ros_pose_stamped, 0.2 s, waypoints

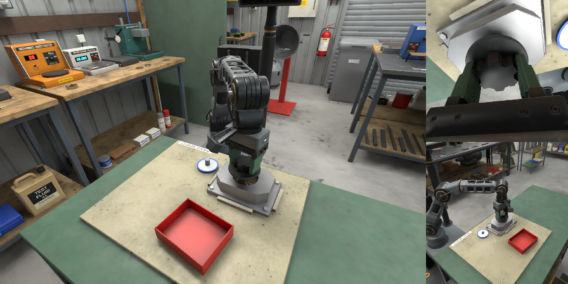R 459 294 109, 1 0 -100, -20 -98 0, 51. Base. Camera 873 452 454, -72 -44 -54, -51 86 -3
pose: {position: {x: 0.4589, y: 0.2941, z: 0.1089}, orientation: {x: -0.995, y: 0.099, z: -0.003, w: 0.001}}
gripper: {position: 0.0508}
base: {forward: 0.0000, left: 0.0000, turn_left: 0.000}

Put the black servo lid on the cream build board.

pose: {position: {x: 0.5045, y: 0.2165, z: 0.1189}, orientation: {x: -0.982, y: 0.187, z: -0.003, w: 0.002}}
gripper: {position: 0.0408}
base: {forward: 0.0004, left: 0.0000, turn_left: 0.001}
